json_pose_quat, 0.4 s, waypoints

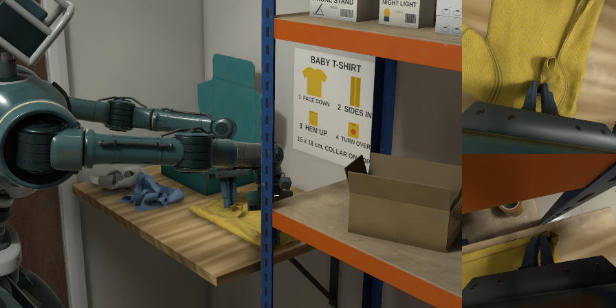R 578 -226 22, -14 -40 -91, -96 -17 22, 7. L 579 31 23, -6 -30 -95, -96 -24 14, 10. Base. Camera -142 -1596 754, 39 87 -31, 91 -41 -1
{"right": {"position": [0.578, -0.226, 0.022], "rotation": [0.204, 0.760, -0.612, 0.075], "gripper": 0.007}, "left": {"position": [0.579, 0.031, 0.023], "rotation": [0.140, 0.784, -0.601, 0.069], "gripper": 0.010}, "base": [0.000, 0.000, 0.000]}

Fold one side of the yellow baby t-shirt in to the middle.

{"right": {"position": [0.588, -0.224, 0.025], "rotation": [0.178, 0.767, -0.610, 0.094], "gripper": 0.035}, "left": {"position": [0.588, 0.033, 0.025], "rotation": [0.138, 0.783, -0.602, 0.069], "gripper": 0.035}}
